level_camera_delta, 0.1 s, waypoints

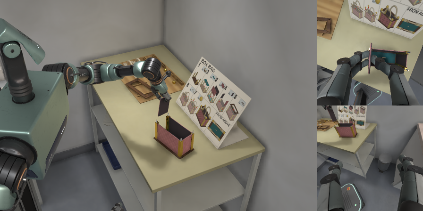R -69 1035 695, 56 50 66, 76 0 -65, 126, tips 0 -75 146, 12 74 147, -12 74 147. L 39 1013 1328, 25 92 31, 70 4 -71, 0, tips 0 8 145, 12 -8 147, -12 -8 146. Base. Camera 1251, 1 62 78, 100 -1 0

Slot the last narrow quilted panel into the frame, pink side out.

R500500500 L495519504500498501500t500493497i500507497m500507497 B500500500
